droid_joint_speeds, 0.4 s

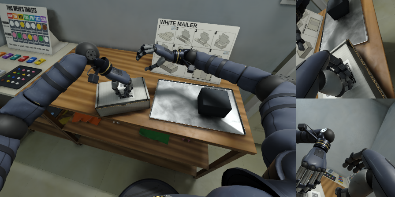R joints 71 49 -79 78 1 51 83, 599 -115 186, 13 84 -52, 19 50 85, 50, tips 15 14 124, 22 79 126, 4 79 125, -12 80 121, -28 82 109. L joints 69 20 -62 85 85 -82 -34, 529 1 86, 0 11 -99, 4 99 11, 10, tips 15 -34 124, 21 -59 125, 4 -59 125, -13 -60 122, -27 -62 109. Torso joints 609. Base. Head -14 50. Camera 125 -18 516, 62 -16 -77, -24 -97 0

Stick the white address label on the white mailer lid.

[0.00, -0.01, 0.00, -0.01, 0.00, 0.00, 0.00, 0.48, 0.000, 0.000, 0.000, 0.000, 0.000, 0.000, 0.000, 0.000, 0.000, 0.000, 0.000, 0.000, 0.000, 0.000, 0.000, -0.02, 0.00, -0.01, -0.01, -0.01, 0.02, -0.02, 0.87, 0.000, 0.000, 0.000, 0.003, -0.007, 0.003, -0.002, -0.005, 0.002, 0.000, 0.000, 0.000, 0.000, 0.000, 0.000, -0.001, 0.000, 0.000, 0.000, 0.00, 0.00]
